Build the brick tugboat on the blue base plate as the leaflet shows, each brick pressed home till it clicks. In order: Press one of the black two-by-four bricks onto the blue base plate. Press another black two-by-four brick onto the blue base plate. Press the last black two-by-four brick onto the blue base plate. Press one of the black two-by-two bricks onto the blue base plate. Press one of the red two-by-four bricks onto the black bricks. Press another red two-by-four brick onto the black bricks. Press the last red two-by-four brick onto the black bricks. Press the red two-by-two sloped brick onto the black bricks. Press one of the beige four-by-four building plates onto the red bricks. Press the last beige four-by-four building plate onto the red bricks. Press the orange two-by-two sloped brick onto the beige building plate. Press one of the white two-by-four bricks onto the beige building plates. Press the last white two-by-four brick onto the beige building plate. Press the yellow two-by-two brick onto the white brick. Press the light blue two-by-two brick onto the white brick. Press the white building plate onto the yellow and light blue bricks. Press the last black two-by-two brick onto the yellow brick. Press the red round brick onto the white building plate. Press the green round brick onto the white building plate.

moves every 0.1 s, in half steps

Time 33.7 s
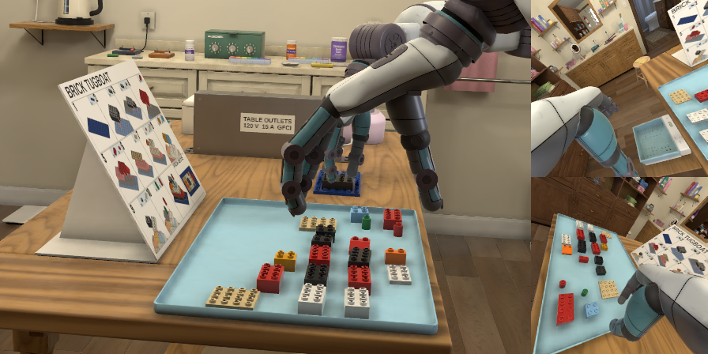C513 R540593645502600500426501433020t522529653i523587655m509554593e645529735 L529561476501600501600499508119t522514652i530370654m506370654e644533407

R504502392499538503500e445468468
R501500391499538503500
R503504390499538503500t500499500
R503504390499540503500e417482442
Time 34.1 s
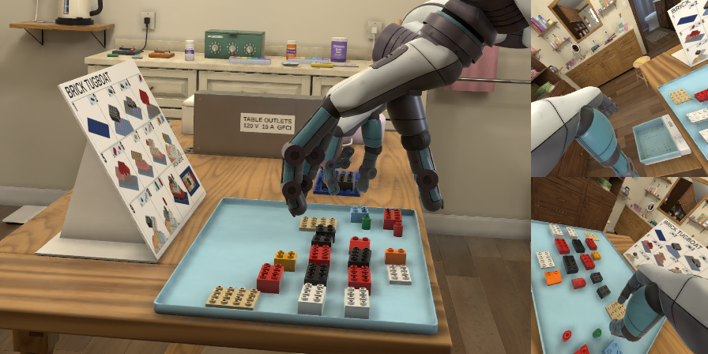C513 R541593622501600499410501457021t522529653i523587655m509554593e631524727 L529561476501600501600499508119t522514652i530370654m506370654e644533407

R503506390501540502500e407484429
R501506391502538504500e403486417
R501508391502538504500e401492408
R502514393501540502500e404498395
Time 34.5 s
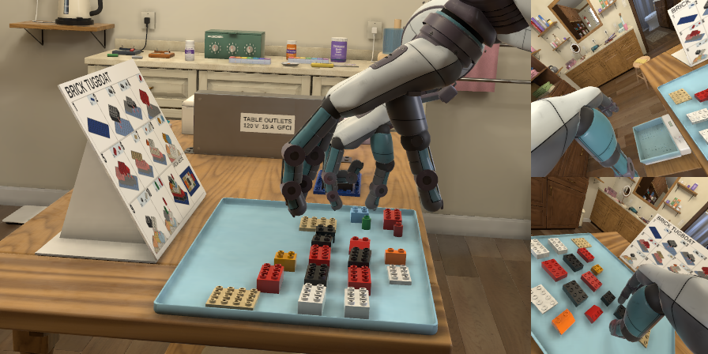C513 R541595598500600499401499485022t522528653i523587655m509554593e611521710 L529561476501600500600499508119t522514652i530370654m506370654e644533407

R500514394501538502500e407494387
R501516404501534502500e420498392
R503520421503528501500e435506405
R501522446503520501500e455510428 Le500502500
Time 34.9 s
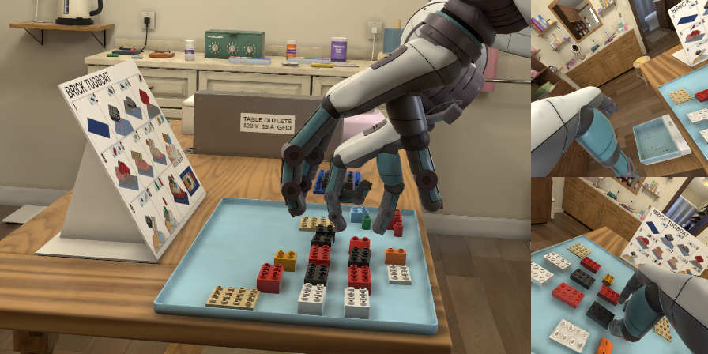C513 R541598578499600499401499511022t522528653i523587655m509554593e594521687 L529561476501600501600499508119t522514652i530370654m506370654e644534408

R501520469501514502500e472510451 L501500502
R500508487501508502500
hold
R499500498
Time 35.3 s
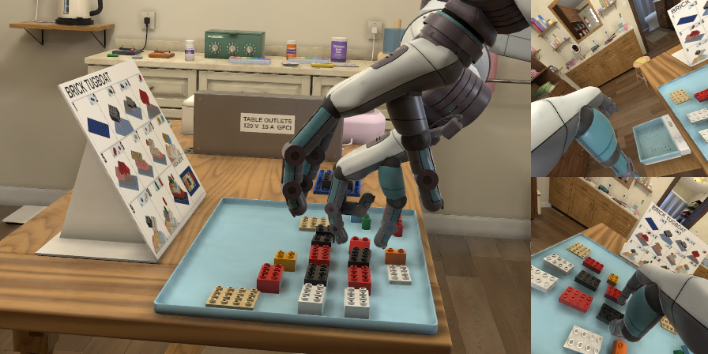C513 R542601574498600500402498518022t522528653i523587655m509554593e590522681 L529561476501600501600499508119t522514652i530370654m506370654e644533407

hold
hold
hold
R500510500
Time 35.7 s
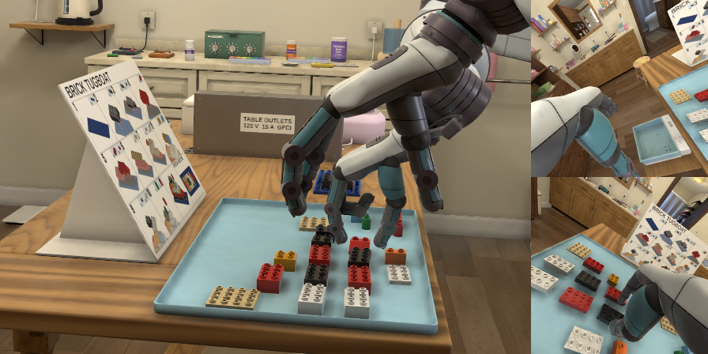C513 R541601574498600500402498517022t522528653i523587655m509554593e590522681 L529561476501600501600499508119t522514652i530370654m506370654e644533407

R500520500500498500500
R502526499 L500500500
R500524500
R500520500
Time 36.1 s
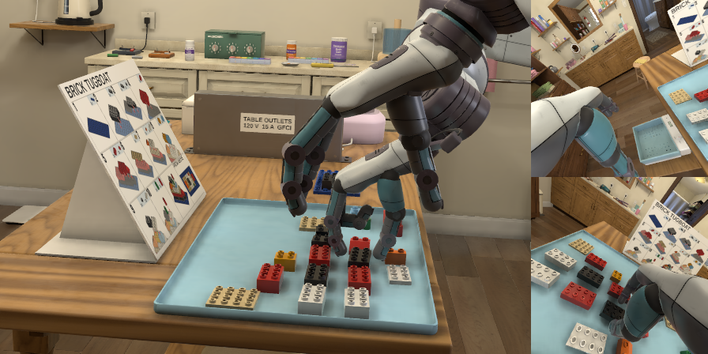C513 R541606573498600500401498517022t522528653i523587655m509554593e589525680 L529561476501600501600499508119t522514652i530370654m506370654e644533407

R500514500
hold
hold
hold
Rt500504500i500497500
